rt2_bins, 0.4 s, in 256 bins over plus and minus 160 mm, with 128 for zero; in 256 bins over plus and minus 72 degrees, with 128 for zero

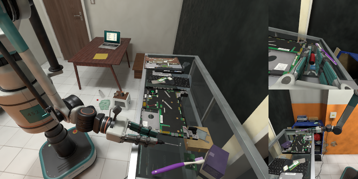R 745 356 1029, 76 63 -16, 64 -77 0, 20. Camera 910 151 1462, -62 48 -63, 61 79 0

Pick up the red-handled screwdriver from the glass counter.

0 110 135 172 118 134 138 255
